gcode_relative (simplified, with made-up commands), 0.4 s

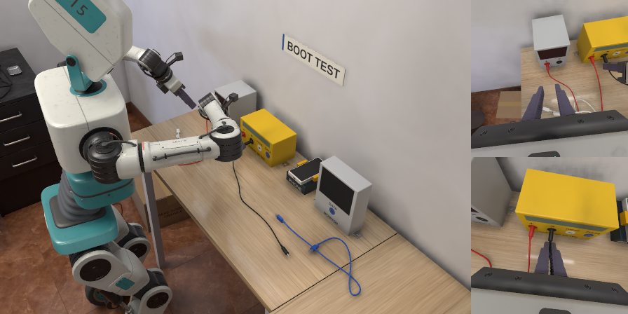R 550 -4 45, 48 6 -88, 14 -99 0, 5. L 442 213 138, 53 7 -85, 13 -99 0, 30. Base. Camera -67 -1217 1109, 34 69 -63, 90 -44 0

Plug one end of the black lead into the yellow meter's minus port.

T1 G91 G1 X0.3 Y-0.2 Z0.0 A0.0 B0.0 C0.0 S0.0
